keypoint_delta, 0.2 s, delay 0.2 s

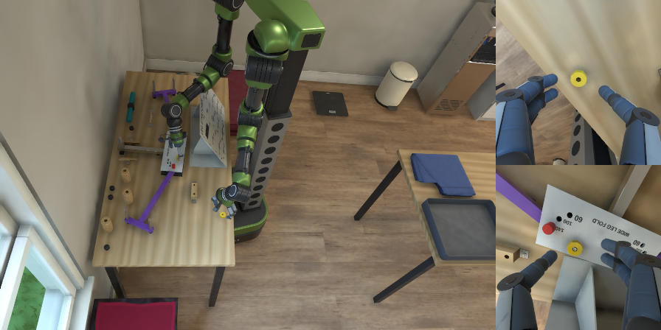R -126 1541 1140, -2 100 1, -44 -2 90, 62, tips 0 -39 146, 12 40 147, -12 40 147. L 120 1590 860, 4 100 -3, -81 5 59, 58, tips 0 38 145, 12 -37 147, -12 -37 147. Base. Camera 2446, 12 81 58, 99 -15 0

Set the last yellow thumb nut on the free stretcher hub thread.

R413413548476499482490498509t500495500i500504500m500504500 L500500500496500503504499497t500501500i500500500m500500500 B500500500
